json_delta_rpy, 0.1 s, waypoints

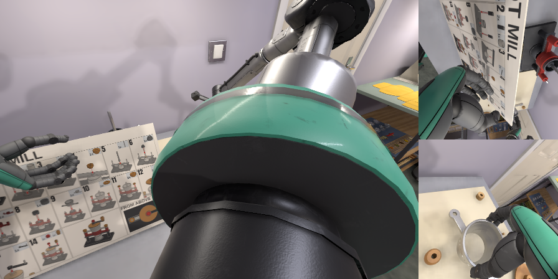R 148 -713 110, -1 0 -100, -19 -98 0, 84, tips 15 -2 124, 24 97 126, 6 97 125, -10 42 56, -22 41 51. L 419 -287 283, -27 -95 -17, 1 -18 98, 30, tips 15 -24 124, 21 -69 126, 4 -69 125, -12 -70 122, -28 -72 109. Base. Head -73 38. Camera 44 -84 565, 20 -76 -62, -96 -29 4

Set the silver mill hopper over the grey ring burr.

{"right": {"position": {"x": 28.6, "y": 12.6, "z": 32.6}, "rotation": {"roll": 0.0, "pitch": 0.0, "yaw": 7.5}, "grip": 0.72, "thumb": {"thumb_x": 1.0, "thumb_y": 33.2, "thumb_z": -0.7}, "index": {"index_x": -1.3, "index_y": -16.1, "index_z": 1.7}, "middle": {"middle_x": 0.1, "middle_y": -16.1, "middle_z": -0.5}, "ring": {"ring_x": 0.3, "ring_y": -0.2, "ring_z": 0.2}, "little": {"little_x": 0.4, "little_y": 0.0, "little_z": -0.1}}, "left": {"position": {"x": -0.1, "y": 1.5, "z": 0.4}, "rotation": {"roll": 0.1, "pitch": -0.2, "yaw": -0.2}, "thumb": {"thumb_x": 0.0, "thumb_y": 0.0, "thumb_z": -0.3}, "index": {"index_x": 0.0, "index_y": 0.8, "index_z": -0.5}, "middle": {"middle_x": 0.0, "middle_y": 0.1, "middle_z": 0.0}, "little": {"little_x": 0.1, "little_y": 0.1, "little_z": 0.0}}, "base": {"forward": -0.4, "left": 0.2, "turn_left": 0.0}, "head": {"pan": 0.9, "tilt": 0.2}}
